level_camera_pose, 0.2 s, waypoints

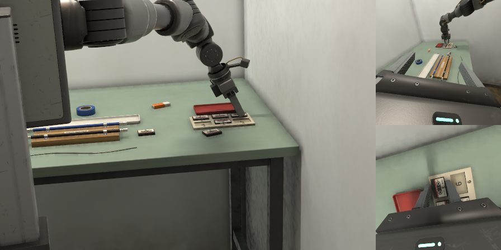R 137 605 1866, 43 90 5, 12 0 -99, 38. L -601 404 1637, 90 7 42, 37 34 -86, 110. Camera 631, -1 33 94, 100 4 0
R534651717543590505512500401038 L350601659590507542537534414110

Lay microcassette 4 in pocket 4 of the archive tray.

R534650717542591506513500401047
